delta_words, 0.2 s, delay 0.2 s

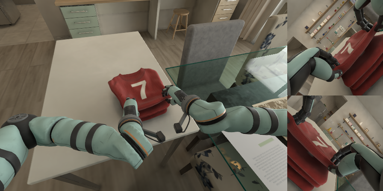R 103 403 321, -18 88 44, -41 -48 78, 8, tips 13 32 103, 17 53 104, 3 53 104. L -30 405 264, -5 88 46, 18 46 -87, 8, tips 14 -32 103, 18 -52 104, 4 -53 105. Base. Head -8 38. Camera 505, 2 77 64, 100 -3 0

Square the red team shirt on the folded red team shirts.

R right 1 up 24 near 1 tipnear 7 tipright 3 open 10t499491502i500502501m500503501 L right 1 up 24 near 1 tipnear 6 tipright 3 open 7t499509501i500497501m500498501
